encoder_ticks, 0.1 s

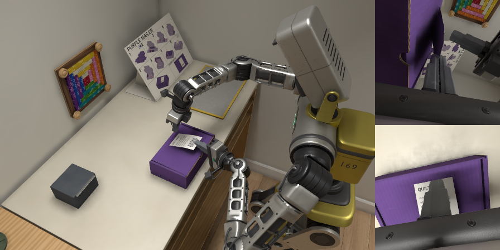R joints 88 9 -83 73 -105 92 70, 537 -10 128, 20 -3 -98, -14 -99 0, 0. L joints 30 38 -71 130 -30 -56 -16, 429 20 107, 88 -44 -16, 17 -2 99, 0. Torso joints 361. Base. Camera 178 819 1010, 25 -68 -69, -94 -34 0
3046,2153,1105,2873,849,3091,2844,0,2387,2480,1245,3528,1708,1415,1861,0,361,0,0,2048

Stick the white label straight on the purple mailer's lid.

3025,2133,1090,2854,832,3069,2858,0,2373,2479,1242,3514,1686,1429,1874,0,361,0,0,2048
